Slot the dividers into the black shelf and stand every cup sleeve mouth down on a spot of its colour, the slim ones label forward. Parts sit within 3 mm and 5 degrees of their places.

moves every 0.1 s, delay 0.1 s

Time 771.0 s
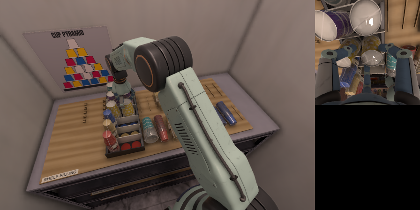C549 R454646383495600501589505455066t500459646i535520646m464520646e503545319

Rm498502500
Ri501500500
Rm500499500
hold
R500499500
R500495500
R501489500
R507484499
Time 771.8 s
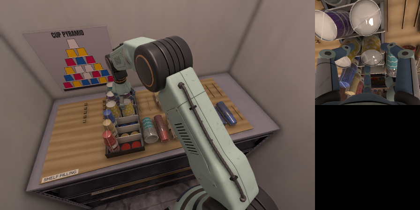C549 R454646383495600501589505455071t500457646i538522647m462521647e504545319

R517481499500501500500
R534486499498507502500
R551495498496513505500
R561503497494520508500i499500500
R564508497494525511500
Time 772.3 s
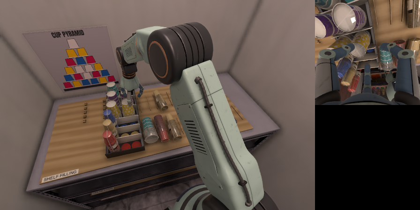C549 R468639382491600499584507446071t500457646i538522647m462521647e513536316

R566512497494528512500
R567513496495529512500
R564515496497528512500
R563518496499527512500
R556520496500521510500
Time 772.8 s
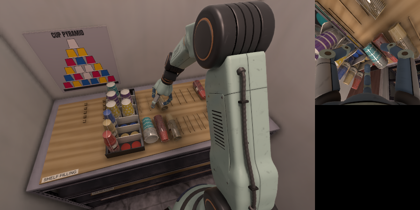C549 R504645381468595501542515411070t500457646i537522647m462521647e534528315

R548522497500515507500
R529523500500508503500
R510522501
R500516501
R497509501
